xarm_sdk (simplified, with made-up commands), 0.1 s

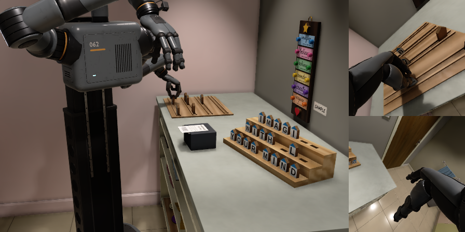R 505 -20 1240, 0 0 -100, 100 0 0, 96, tips 17 -13 122, 29 106 123, 6 107 125, -18 107 121. L -282 589 881, 0 0 -100, -47 -88 0, 7, tips 17 -35 123, 25 -59 125, 6 -59 124, -13 -41 65. Base. Camera 1325 -602 1400, -76 57 -30, 60 80 -1
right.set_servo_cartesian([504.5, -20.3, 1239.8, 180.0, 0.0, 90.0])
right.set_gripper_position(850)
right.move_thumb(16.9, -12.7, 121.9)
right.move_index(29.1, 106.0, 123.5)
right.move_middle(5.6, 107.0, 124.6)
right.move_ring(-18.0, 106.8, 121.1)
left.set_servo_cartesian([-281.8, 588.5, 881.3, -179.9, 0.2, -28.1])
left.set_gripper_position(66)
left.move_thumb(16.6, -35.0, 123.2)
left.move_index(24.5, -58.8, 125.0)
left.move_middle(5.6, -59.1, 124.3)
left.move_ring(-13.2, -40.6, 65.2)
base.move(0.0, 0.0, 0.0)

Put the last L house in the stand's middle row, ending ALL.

right.set_servo_cartesian([504.9, -20.3, 1239.6, 180.0, 0.0, 90.0])
right.move_thumb(16.8, -12.7, 121.9)
left.set_servo_cartesian([-262.9, 596.8, 900.2, -179.9, 0.2, -28.1])
left.set_gripper_position(0)
left.move_thumb(19.7, -59.7, 112.6)
left.move_index(23.6, -43.8, 119.0)
left.move_middle(5.6, -48.1, 118.6)
left.move_ring(-13.2, -40.6, 62.2)
base.move(0.1, 0.0, 0.0)
